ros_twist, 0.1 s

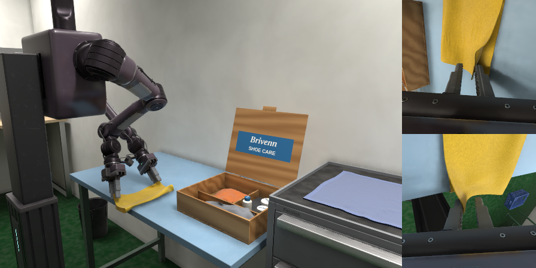R 180 -28 32, -24 -48 -84, 17 -88 45, 20. L 402 -16 31, 3 -73 -68, -3 68 -73, 20. Base. Camera -363 -1035 523, 71 68 -21, 69 -72 0

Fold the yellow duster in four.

right_twist: {linear: {x: 0.022, y: 0.030, z: 0.059}, angular: {x: 0.02, y: -0.02, z: -0.05}}
right_gripper: {position: 0.023}
left_twist: {linear: {x: -0.004, y: 0.026, z: 0.023}, angular: {x: 0.00, y: 0.00, z: 0.00}}
left_gripper: {position: 0.020}
cmd_vel: {linear: {x: 0.000, y: 0.000}, angular: {z: 0.00}}
